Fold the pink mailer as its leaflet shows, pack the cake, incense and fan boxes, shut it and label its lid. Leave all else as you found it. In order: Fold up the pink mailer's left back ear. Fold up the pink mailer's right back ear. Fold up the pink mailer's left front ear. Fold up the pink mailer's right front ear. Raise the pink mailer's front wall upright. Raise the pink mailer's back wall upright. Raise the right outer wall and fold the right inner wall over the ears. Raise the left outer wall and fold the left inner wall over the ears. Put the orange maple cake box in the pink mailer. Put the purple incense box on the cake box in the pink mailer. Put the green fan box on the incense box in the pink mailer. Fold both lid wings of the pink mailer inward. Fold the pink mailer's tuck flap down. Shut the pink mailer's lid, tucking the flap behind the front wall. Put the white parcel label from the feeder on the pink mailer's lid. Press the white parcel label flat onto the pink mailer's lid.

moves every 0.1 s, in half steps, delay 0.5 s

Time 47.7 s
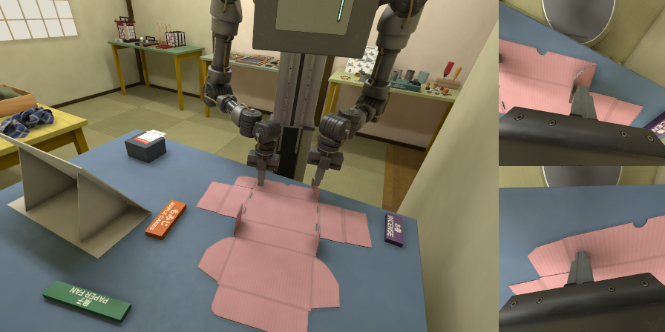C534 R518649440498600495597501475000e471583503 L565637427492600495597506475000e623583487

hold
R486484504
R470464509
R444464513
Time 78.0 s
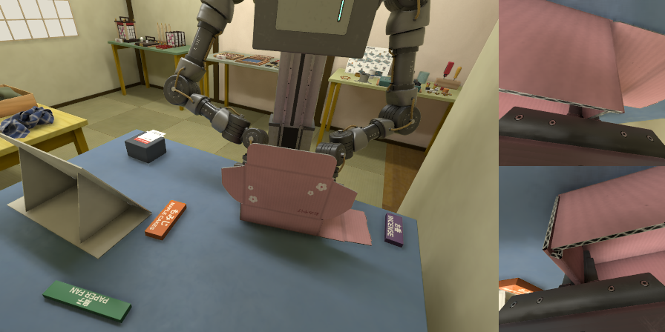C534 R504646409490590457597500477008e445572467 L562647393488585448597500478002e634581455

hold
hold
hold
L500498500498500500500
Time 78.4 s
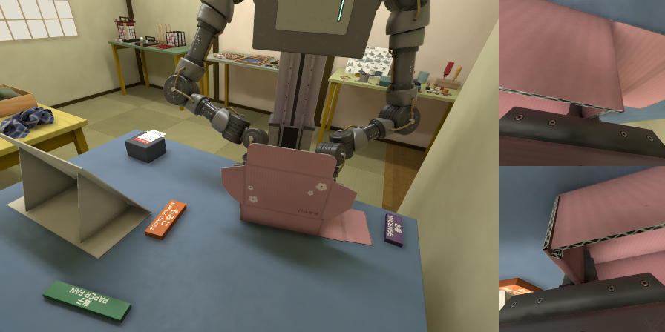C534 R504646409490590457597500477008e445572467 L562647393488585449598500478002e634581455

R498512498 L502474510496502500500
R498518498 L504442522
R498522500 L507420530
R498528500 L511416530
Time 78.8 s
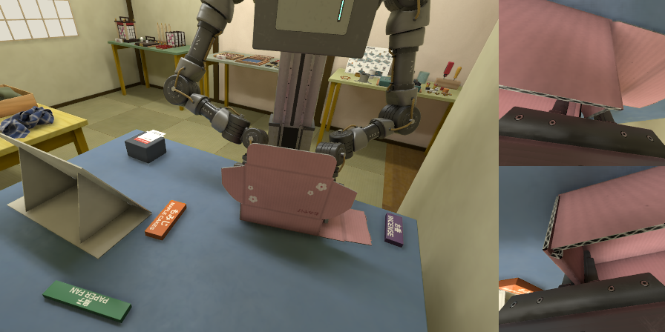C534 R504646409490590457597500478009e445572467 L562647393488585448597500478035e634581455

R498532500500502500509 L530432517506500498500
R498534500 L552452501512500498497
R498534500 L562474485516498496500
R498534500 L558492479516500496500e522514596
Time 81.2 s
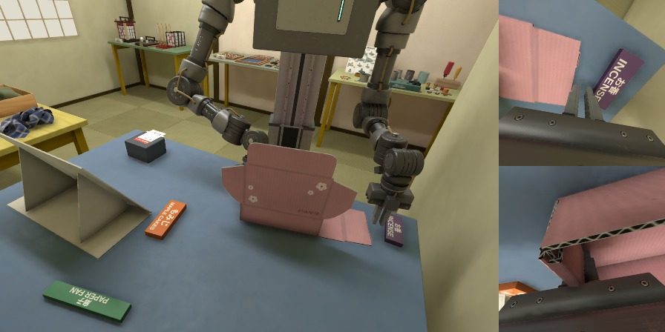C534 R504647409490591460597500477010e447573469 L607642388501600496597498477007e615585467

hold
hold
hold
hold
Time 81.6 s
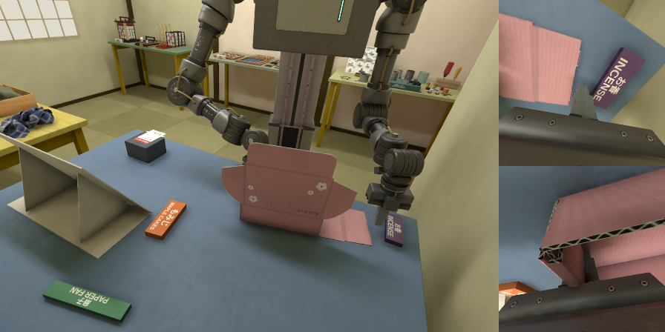C534 R504647409490591460597500476010e447573469 L607642388501600495597498477000e615585467

hold
hold
hold
L500520498
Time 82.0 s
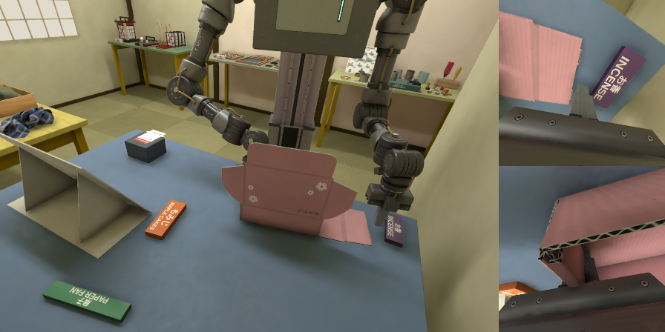C534 R504648409490591460597500476010e447573469 L606642387501600495597498477000e615585466

L500536500
L500536500
L498524498
L498514496500498500500
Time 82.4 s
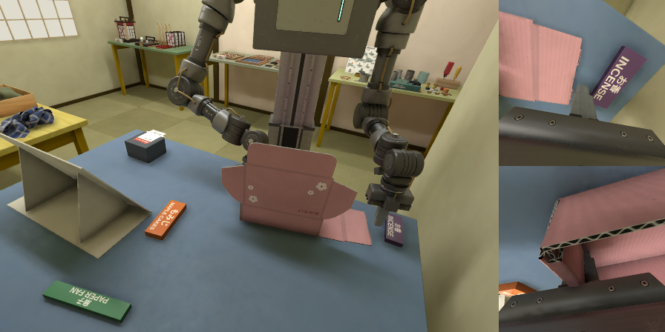C534 R504648409490591460597500477010e447574470 L606642387501600495597498477000e615585466

L498512498
L500510498
L500508496
L498506496
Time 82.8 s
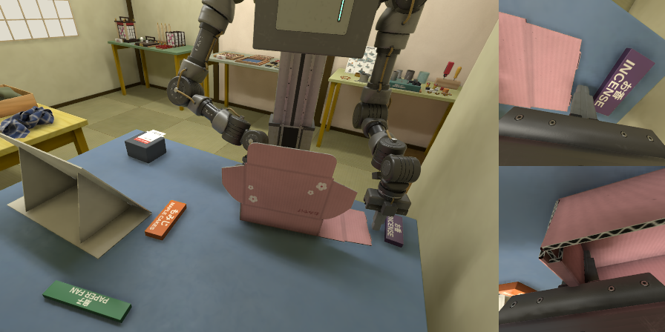C534 R504648409490591460597500477010e447574470 L607647388501600496597498477000e614585467

L496506496
L492506498
L488504500
L484504502
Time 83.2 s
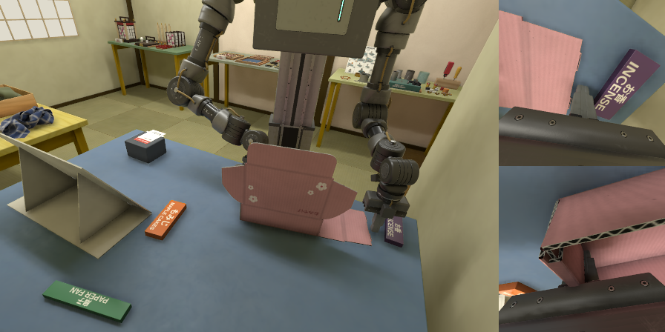C534 R504648409490591460597500477010e447574470 L607649388501600496598498478000e614585466

L482504500
L484504500
L486502500
L488496498
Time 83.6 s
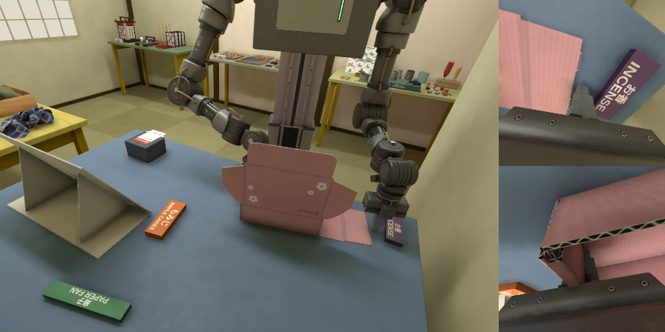C534 R504648409490591460597500477010e447574470 L606649388501600495598498478000e614585466

L488488500
L488478500
L484472500
L480468500
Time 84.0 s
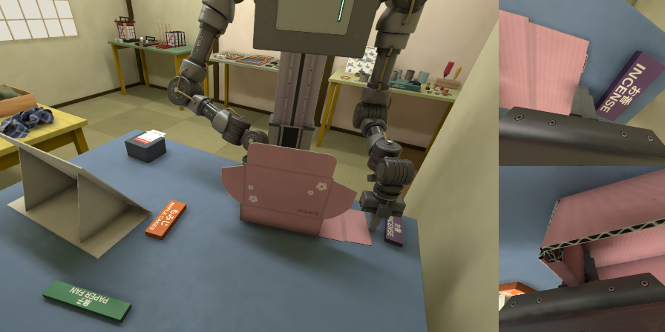C534 R505648409490591460597500477010e447574470 L604649388502600495598497478000e614585466

L476466502
L472464503
L468468505
L462472505
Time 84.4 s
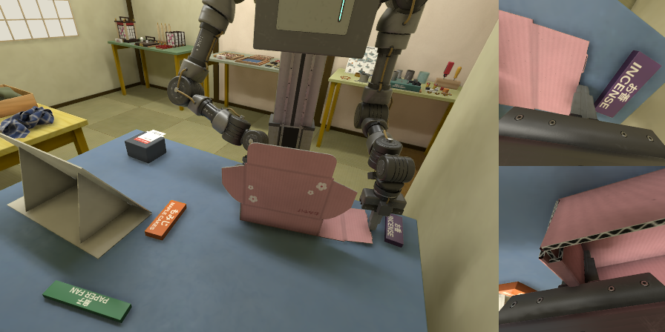C534 R505648409490591460597500477010e447574470 L604646388502600495598497478000e615585467

L458478505
L454488507
L454500507
L460516507
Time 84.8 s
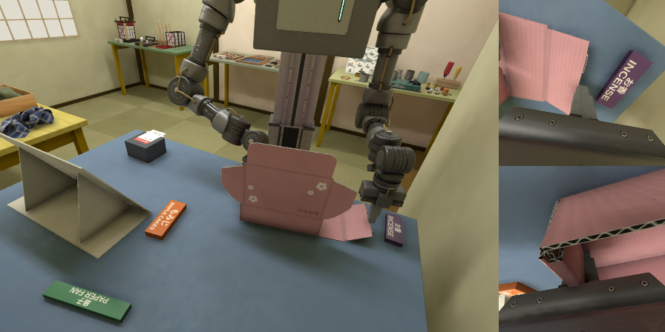C534 R504648409490591460597500477010e447574470 L601639389502600495598497478000e616585467

L474518501502500502540
L486514500502500502540
L494508498500500502540
L498504496500500500540
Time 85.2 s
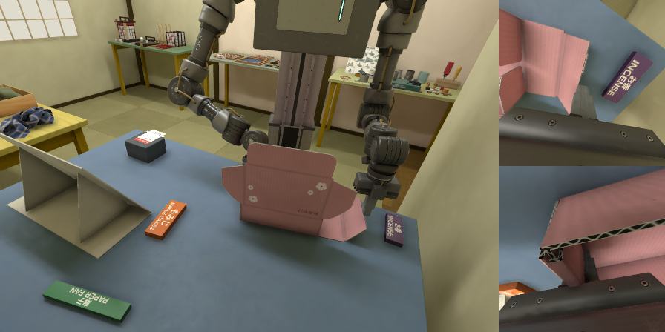C534 R504648409490591460597500477010e447574470 L595634391502600495598497478000e617585466

L498502496500500500540
L498502496500500500528
hold
hold
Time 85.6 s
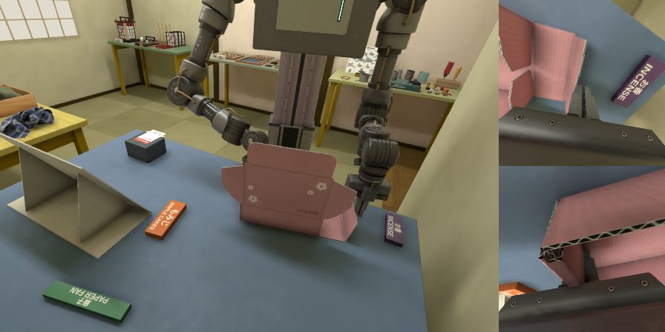C534 R504648409490591460597500477010e447574470 L591637391501600496598498478011e615585466

hold
L504502494
L512504494
L518504492
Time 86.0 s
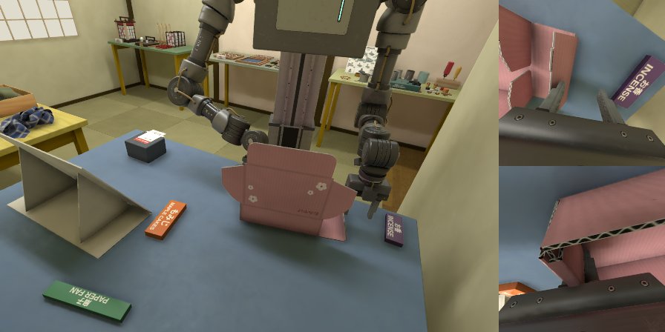C534 R504648409490591460597500477010e447574470 L591637391501600496598498478060e615585467

L518502492500500500500
L502492496494500504500
L484480500486500506500
L470470503478500506500
L466468505474500507500
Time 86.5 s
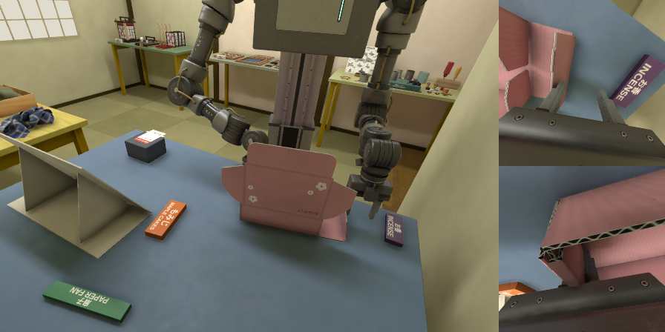C534 R504648409490591460597500477010e447574470 L592637391501600496598498478060e615585467

L462468505472500507500
L458470505472500507500
L452472505470500507500
L448478509472500509500
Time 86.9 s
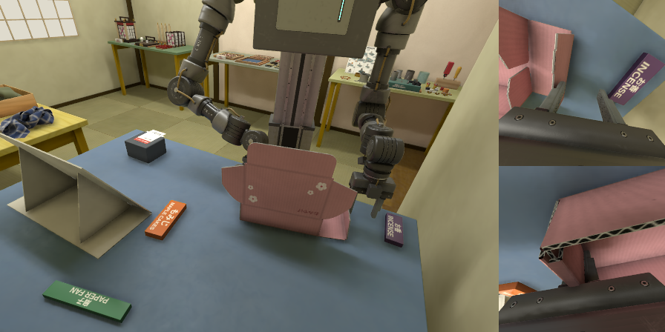C534 R504648409490591460597500477010e447574470 L592634391498599489598500478060e614585470

L452490513482490514500e566486475
L450500519492480522500e512496502
L446506521497474526500e482506522
L448512521498474524500e480506522
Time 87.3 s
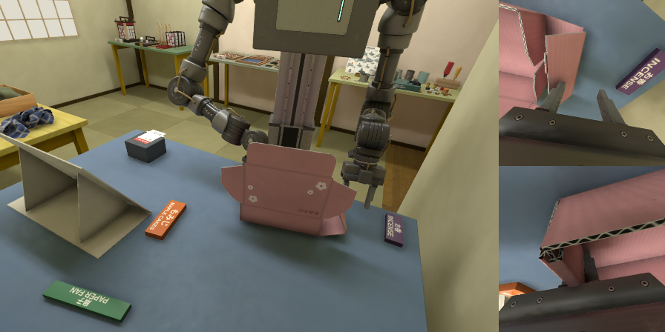C534 R504648409491591460597500477010e447574470 L585628393494595470598499478060e623584476

L458520515498484516500e480506514
L470526507500494506500
L482520500
L492512498
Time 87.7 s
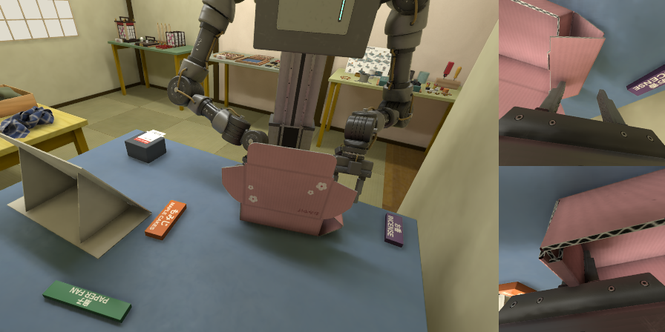C534 R505648409490591460597500477010e447573470 L576626396487590458599508487060e638581470

hold
hold
hold
L476504498
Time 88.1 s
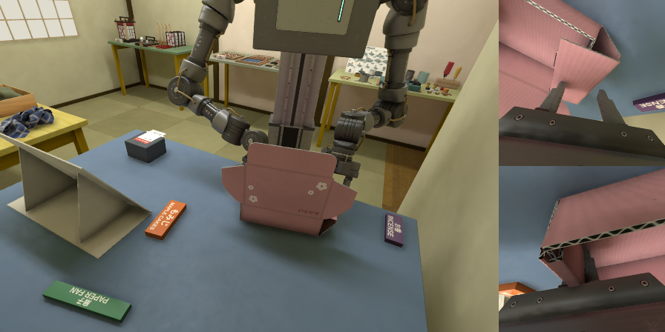C534 R505648409490591460597500477010e447574470 L569629399483588455598517497060e635582473

L456504501
L446506499
L452510495500500498495
L468520489500506494500
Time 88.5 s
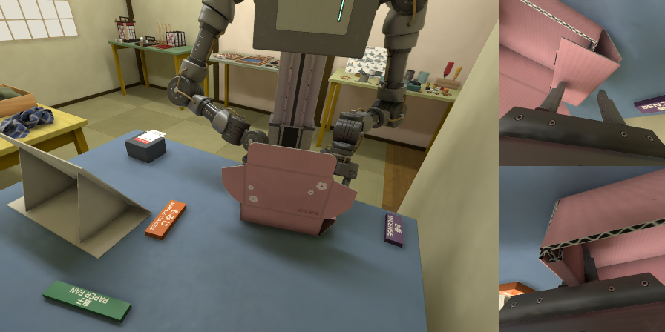C534 R505648409491591460597500477010e447574470 L569630399483588456598517497060e634583473

L488526482500514488488
L500530478500518484500
L504530478500518484479
L506528482500518484500
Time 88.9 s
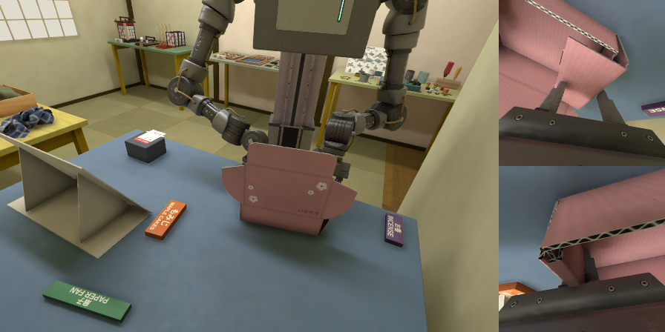C534 R504648409490591460597500477010e447574470 L561630399483588456599517497060e631583468

L508524486500518484474
L508520492500512490500
L508524496500506496497
L506540498
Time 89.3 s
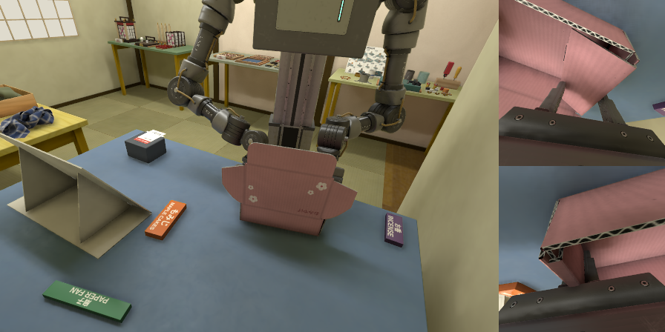C534 R504648409491591460597500477010e447574470 L559635397487589456599509488060e627583464

L504554498502500498471
L510548498
L508532500
L504528500
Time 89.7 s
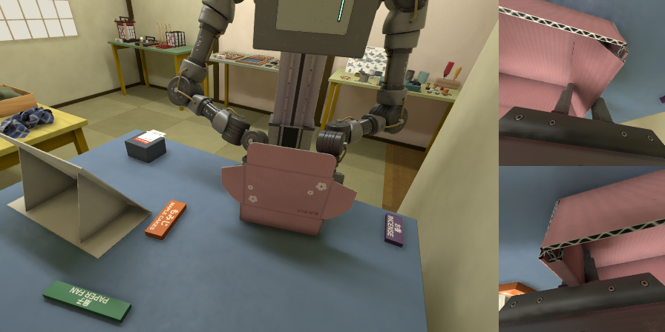C534 R504648409490591460597500477010e447574470 L560639395490590457597501478029e628583461

hold
L504528500502500500500
hold
hold
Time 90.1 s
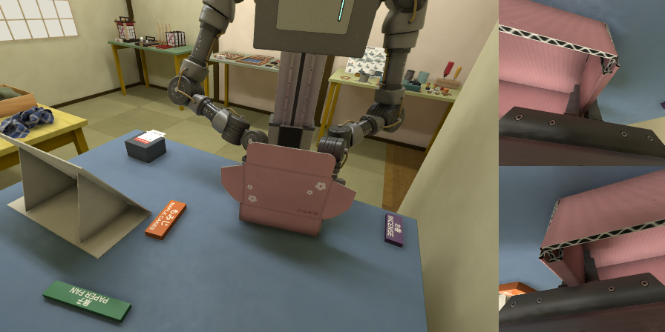C534 R504648409490591460597500476010e447574470 L562643394490590457597500478008e627583464

L504534500502500500509
L504540500
L504546500
L502538500504498500509
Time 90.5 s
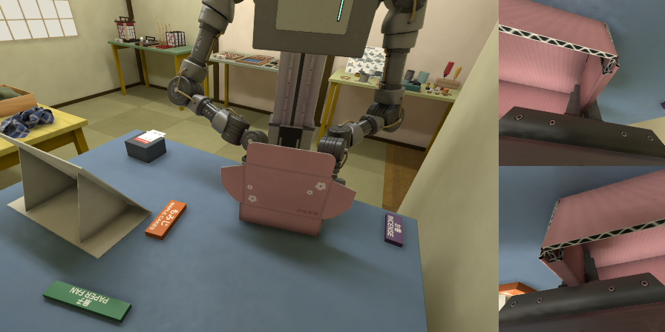C534 R504648409490591460597500476010e447574470 L562643394490590457597500477008e627583464

L502534500
L502532498
L502532496498500500500
L502534496
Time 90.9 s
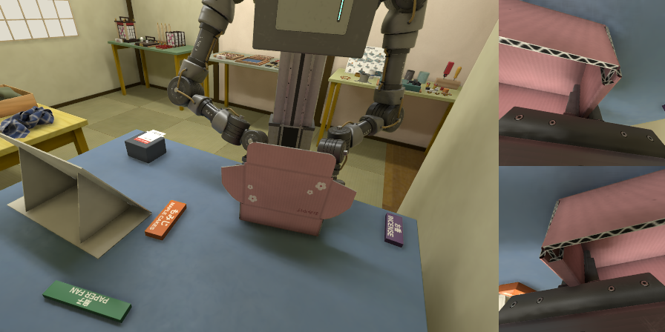C534 R504648410490591461597500477010e447574470 L563645394490589456597500477009e627584464

hold
L502534496
hold
hold
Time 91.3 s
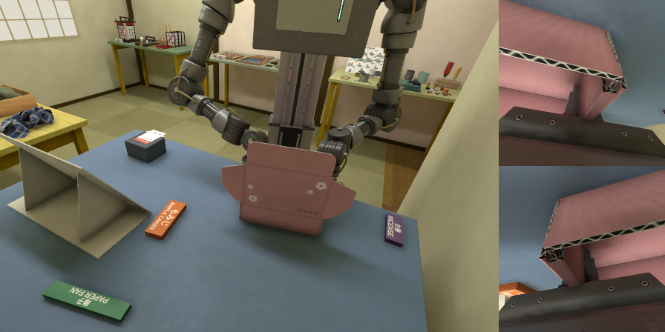C534 R504648410491591460597500477010e447574470 L563647395490591459597500478010e625584465

hold
hold
hold
R498512490492498502522 L500516496496500500522
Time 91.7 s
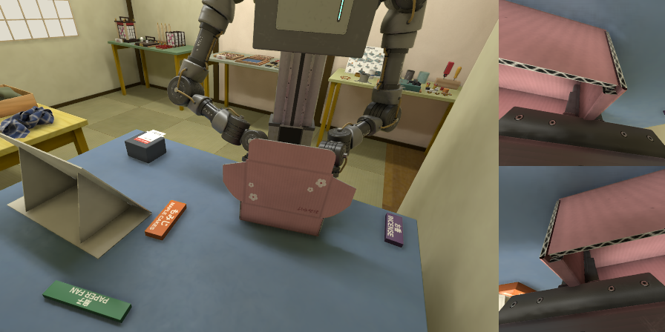C534 R504648410491591460597500477010e447574470 L563647395490591459597500478010e625584465

R498496488 L500500496
R500492486 L500496496
R500494488 L502496496
R500494496 L502496500
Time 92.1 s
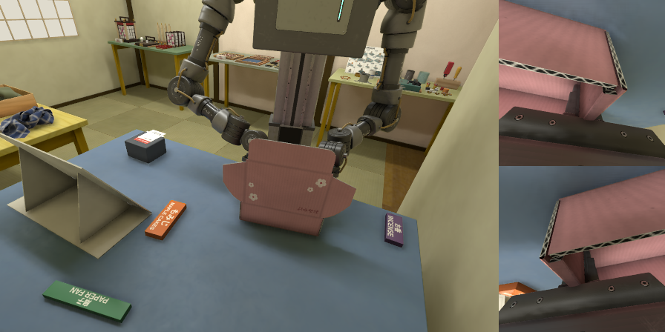C534 R504648410491591460597500477010e447574470 L563647395490591459597500478010e625584465

R500490500 L502492502
R502466508 L502468506
R502440516 L504440512
R502424522 L504422516
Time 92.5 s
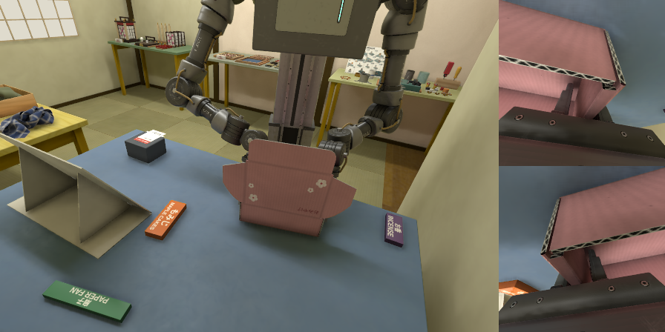C534 R504647408490591459597500477031e446574470 L563647394491591459597500478032e626584465

R504422524 L504422520
R509422528 L504422520
R511428526 L506428520
R506456516 L508456514
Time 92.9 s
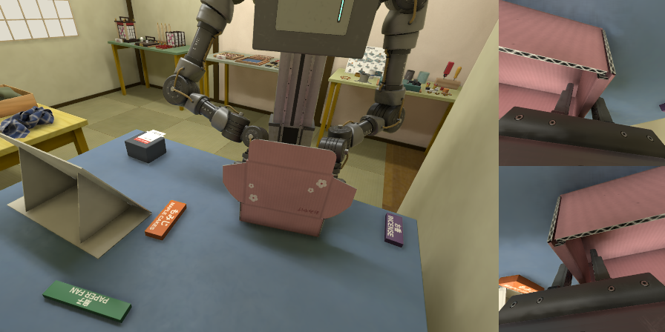C534 R504642409490590457597500478032e444572468 L563642395490590458597500478032e628584465

L506482506
R500500502
hold
hold
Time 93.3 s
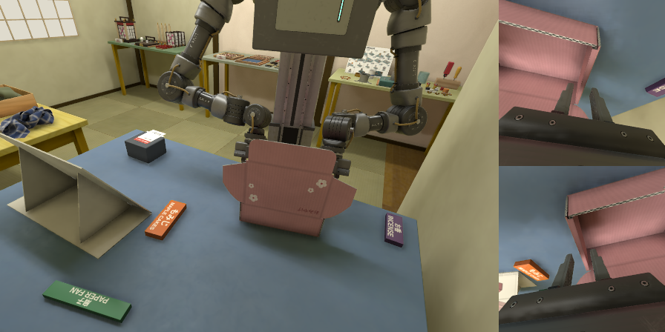C534 R505626414490590457597500478032e440570468 L564626399490590457597500478032e636579450

hold
hold
L502502502
L502502504
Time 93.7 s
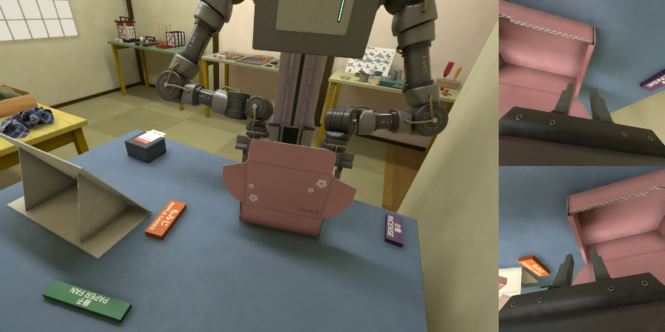C534 R506622416490590457597500478032e439569467 L565622400490590458597500478032e640573435

hold
hold
hold
R474500503504500500510 L526500493504502500513
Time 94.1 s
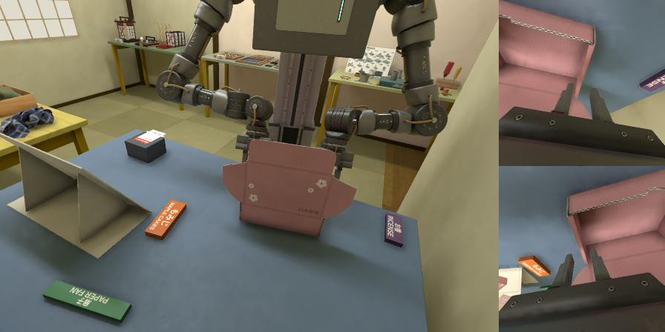C534 R506622415490590457597500478032e439569467 L565622400490590458597500478032e640573435

R448500507506500498500 L554498489510506498500
R428498511506502498519 L578500488512508496527
R420496514506502498500 L588498484512510494500
R410496508506502498512 L600502480514510494521e440526613
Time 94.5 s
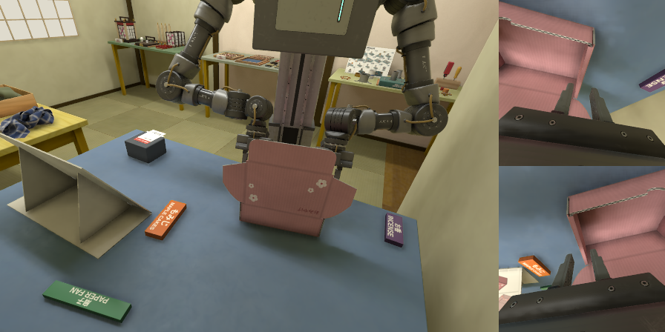C534 R506622416490590457597500478032e439569467 L565622401490590458597500478032e641573435

R408500498508502498500 L602502476516510494500e443514567
R408500490508502500509 L598502478516508494508e461506529
R408500480508504500500e655532535 L602502476516510492500e480502502
R407500468508504502507e620522474 L604502476516510492500e496500484
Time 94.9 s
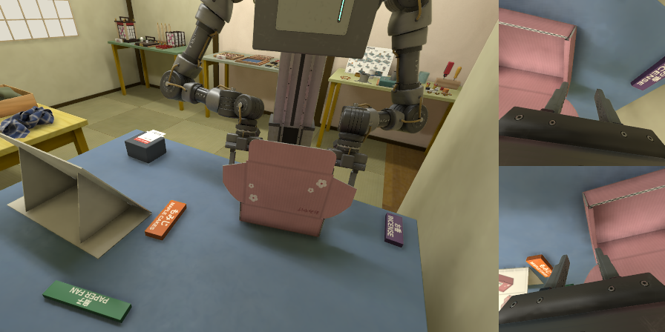C534 R496622417491592461597500477051e438572481 L576622399490593464596500474057e640580456

R413500452508504500500e579518430 L604504476518510492500e501500472
R419502440510502500500 L600510476518510494500e505498464
R425502429508502500500 L588534480518512494500e491500466
R431500425508502500500 L570558485518510494500
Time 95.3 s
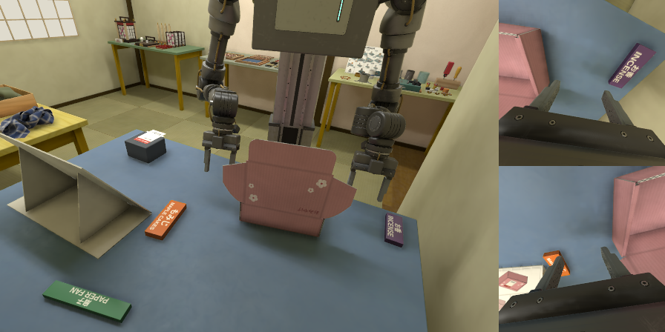C534 R478622417493594466597499476070e463581509 L595622395492596475594500467079e629584473

R437504425510502498500 L542554493512508494500
R437510427510502498500 L518526498
R441530441508504498500
R447552457508504498500
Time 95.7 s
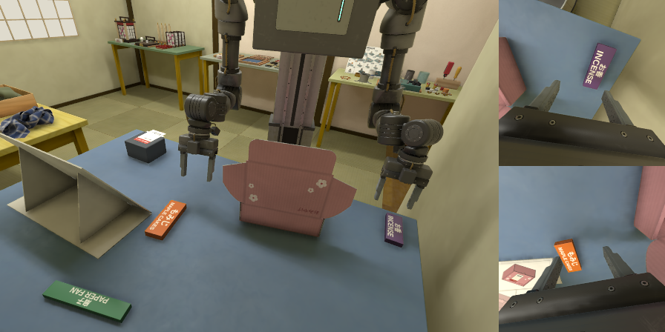C534 R462622408493596473597500474077e483585499 L615623390494599487592500460079e628584469

R470546477
R488522490
hold
hold
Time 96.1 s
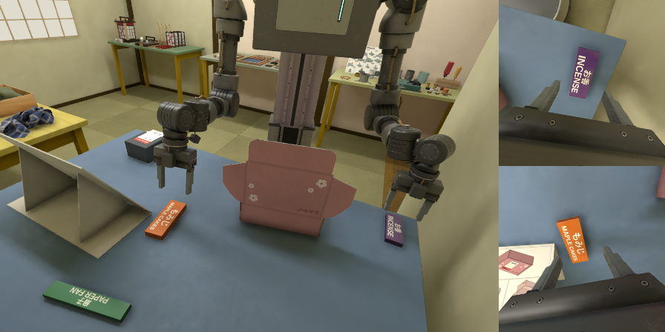C534 R449624393494598479596500473077e480584479 L622631389496600494590500456079e623584464

hold
hold
R498500500 L500498500
hold
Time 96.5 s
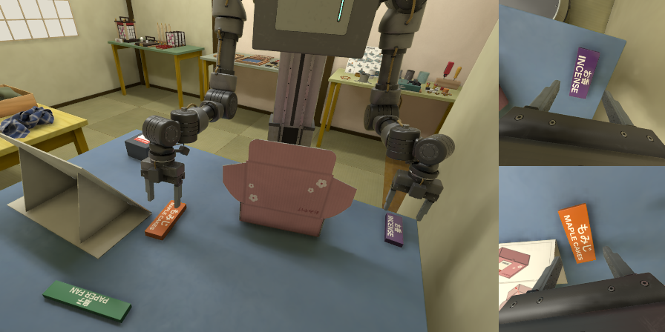C534 R444631389495598482596500472077e478582469 L622631389497600494590500456079e624584465

hold
hold
R500528502 L500526498
R500556502 L500554498
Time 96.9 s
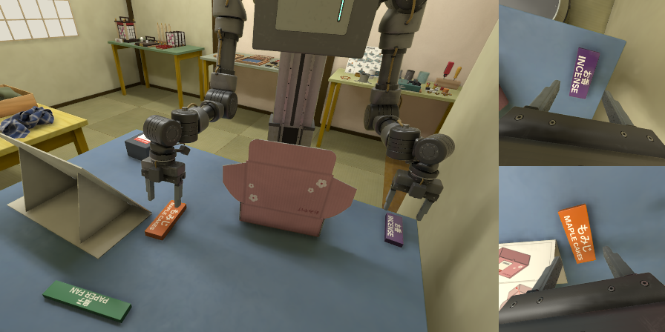C534 R444631389495598482596500472077e478582470 L622631389497600494590500456079e624584465

R500574502 L498574498502500500500
R498570498500500500497 L498570498502500500497
R500552500 L498552500
R500530500500500500497 L500530502
